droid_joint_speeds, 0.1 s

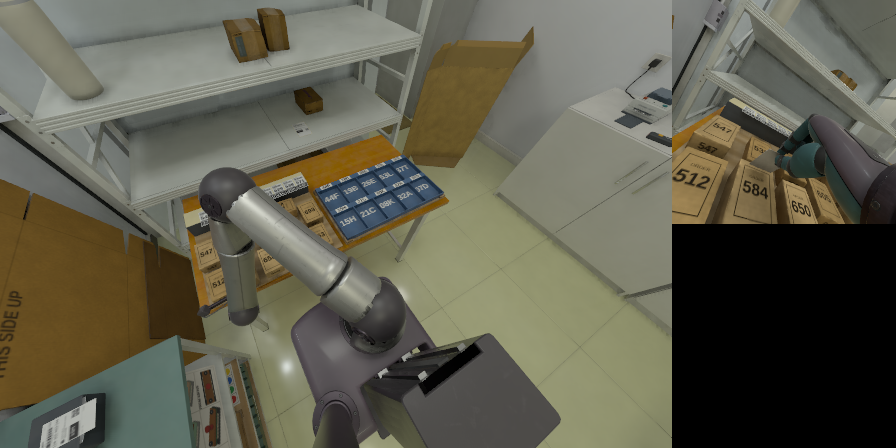R joints -30 65 26 116 48 -90 -13, 463 276 892, 60 1 -80, 80 -10 60, 0, tips 15 42 125, 17 54 126, 7 44 69, -10 40 61, -21 40 55. Torso joints 746. Base. Camera 4 121 1620, 49 -27 -83, -47 -88 0

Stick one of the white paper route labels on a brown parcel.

[-0.08, 0.28, 0.04, 0.00, -0.01, -0.26, 0.15, 1.00, 0.000, 0.000, 0.000, 0.000, 0.000, 0.000, 0.000, 0.000, 0.000, 0.000, 0.000, 0.000, 0.000, 0.000, 0.000, -0.001, 0.000, 0.000, 0.00]
